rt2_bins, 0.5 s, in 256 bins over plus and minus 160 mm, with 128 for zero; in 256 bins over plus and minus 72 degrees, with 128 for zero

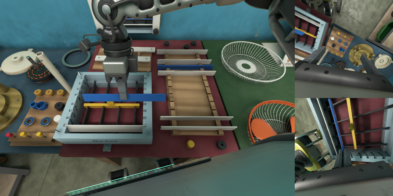R 333 2 123, -34 7 -94, 91 -22 -34, 3. L 340 350 276, 0 0 -100, 0 100 0, 110. Base. Head -13 57. Camera 108 -16 440, 52 -12 -84, -23 -97 0

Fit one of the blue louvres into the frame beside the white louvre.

0 115 174 107 130 135 128 255 128 128 128 128 128 128 0 128 128 128 128 128
